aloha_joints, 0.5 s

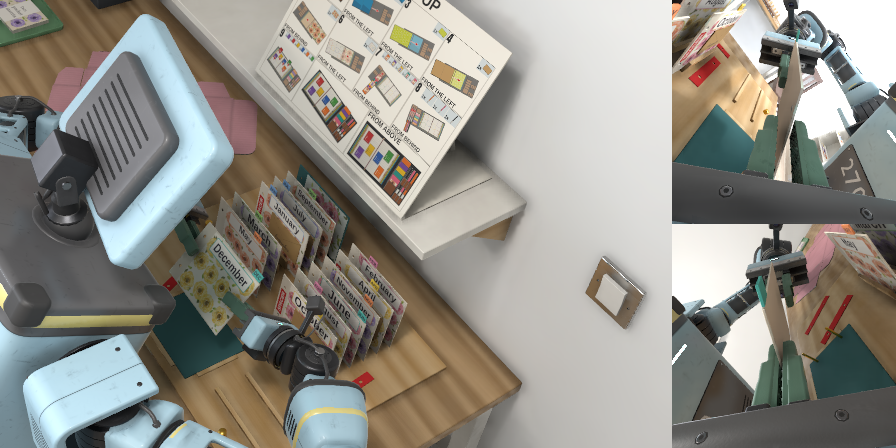R joints 121 65 -108 129 -2 32 -61, 367 -78 148, -12 98 -12, 71 0 -70, 1. L joints 77 57 -57 129 134 -37 160, 369 52 149, -12 -99 -12, -71 0 70, 14. Torso joints 336. Base. Camera -156 -919 1380, 45 53 -72, 82 -56 10
[1.352, 0.991, -1.000, 2.246, 2.339, -0.648, 2.786, 0.13, 2.110, 1.129, -1.886, 2.247, -0.042, 0.552, -1.067, 0.01, 0.336, 0.000, 0.000, 0.000]

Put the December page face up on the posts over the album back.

[1.332, 1.033, -0.962, 2.241, 2.379, -0.690, 2.751, 0.22, 2.126, 1.162, -1.909, 2.247, -0.053, 0.587, -1.024, 0.00, 0.336, 0.000, 0.000, 0.000]
